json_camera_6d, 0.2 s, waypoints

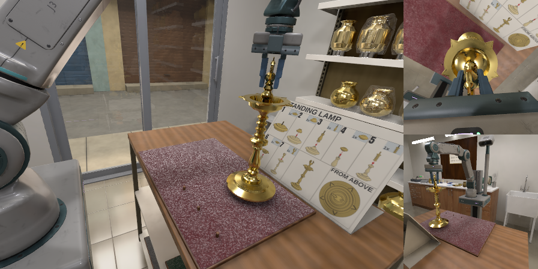R 180 -137 541, -6 92 40, 92 20 -33, 26. Camera 447, 6 -92 -40
{"arm": {"position": [0.180, -0.137, 0.541], "rotation": [0.381, -0.350, 0.856, 0.923, 0.199, -0.329], "gripper": 0.026}}

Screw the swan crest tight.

{"arm": {"position": [0.179, -0.138, 0.543], "rotation": [0.752, -0.217, 0.622, 0.656, 0.331, -0.678], "gripper": 0.000}}
